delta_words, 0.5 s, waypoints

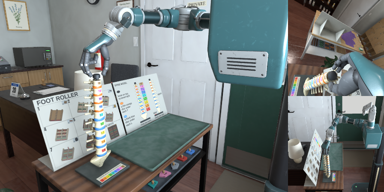R -172 117 741, -1 100 0, -91 0 -41, 33, tips 15 23 124, 24 71 125, 6 71 125, -10 40 66, -21 39 59. Base. Camera 522, 0 27 96, 100 1 0

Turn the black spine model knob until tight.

R left 1 away 1 ccw 52 open 1t500500500m500501499r500500500l500500500 B500500500
